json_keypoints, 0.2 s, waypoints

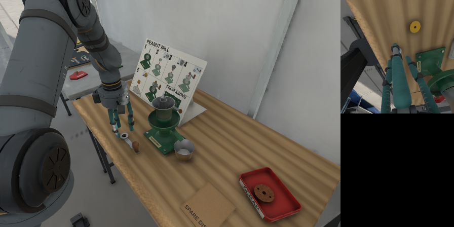R 450 211 52, 0 0 -100, 88 48 0, 54. Base. Camera 252 -338 573, 49 60 -63, 77 -64 -1
{"arm": {"points": [450.4, 211.3, 172.1, 417.9, 193.4, 52.1, 482.8, 229.2, 52.1]}, "base": [0.0, 0.0, 0.000]}

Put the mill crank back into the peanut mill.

{"arm": {"points": [450.2, 212.2, 134.0, 417.9, 194.6, 13.9, 482.8, 230.3, 14.1]}, "base": [0.0, 0.5, 0.000]}
